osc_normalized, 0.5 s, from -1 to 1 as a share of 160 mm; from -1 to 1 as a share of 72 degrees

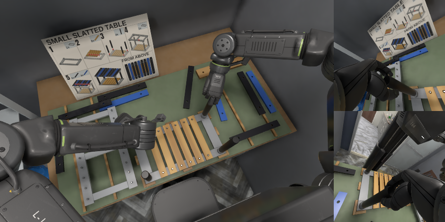R 443 -177 213, -1 -1 -100, -83 56 0, 18, tips 12 22 104, 19 53 106, 5 51 105, -8 36 47, -18 35 43. L 444 140 200, 0 0 -100, -88 -47 1, 34, tips 13 -16 104, 20 -62 105, 6 -63 105, -8 -34 56, -18 -33 50. Base. Camera 211 103 847, 35 -15 -92, -35 -94 2

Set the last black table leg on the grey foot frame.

[0.003, 0.004, -0.068, -0.001, 0.005, 0.002, 0.93, 0.000, 0.000, 0.000, 0.000, 0.000, 0.000, 0.000, 0.000, 0.000, 0.000, 0.000, 0.000, 0.000, 0.000, 0.000, 0.000, 0.000, 0.000, 0.000, 0.000, 0.000, 0.15, 0.000, 0.000, 0.000, 0.000, 0.000, 0.000, 0.000, 0.000, 0.000, 0.000, 0.000, 0.000, 0.000, 0.000, 0.000, 0.000, 0.000, 0.000]
